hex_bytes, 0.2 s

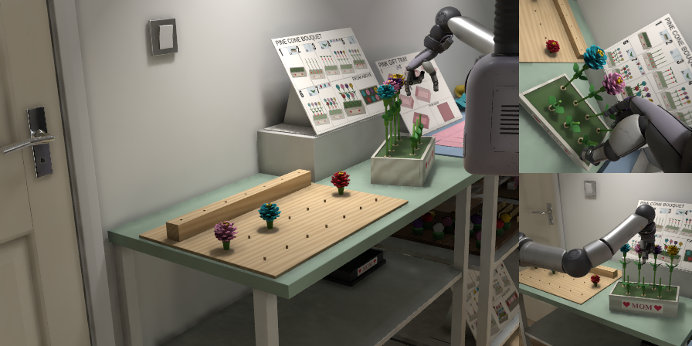R 441 311 1872, 17 99 -2, -93 17 34, 42, tips 13 2 105, 13 76 106, 5 37 62, -8 34 55. Base. Camera 1311, -1 27 96, 100 5 0

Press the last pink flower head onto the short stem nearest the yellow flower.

A067AC6D88017F481F7AA800800800800800800800800800800800800800800800
